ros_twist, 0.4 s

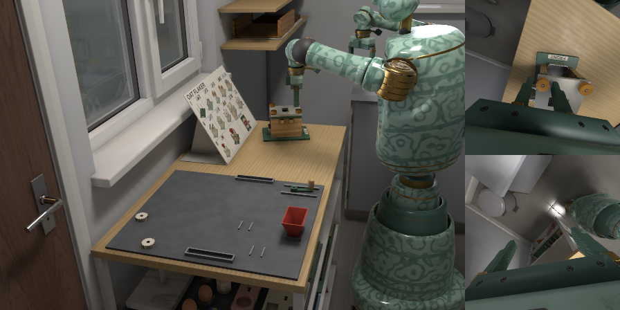R 324 -464 209, 1 0 -100, -86 50 0, 110. L 504 -73 130, 0 0 -100, -32 95 0, 36. Base. Camera -77 1697 772, 41 -81 -43, -90 -43 -5

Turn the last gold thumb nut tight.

right_twist: {linear: {x: 0.000, y: 0.000, z: 0.000}, angular: {x: 0.00, y: 0.00, z: 0.00}}
right_gripper: {position: 0.110}
left_twist: {linear: {x: 0.001, y: 0.000, z: 0.001}, angular: {x: 0.00, y: 0.00, z: -0.01}}
left_gripper: {position: 0.000}
cmd_vel: {linear: {x: 0.000, y: 0.000}, angular: {z: 0.000}}
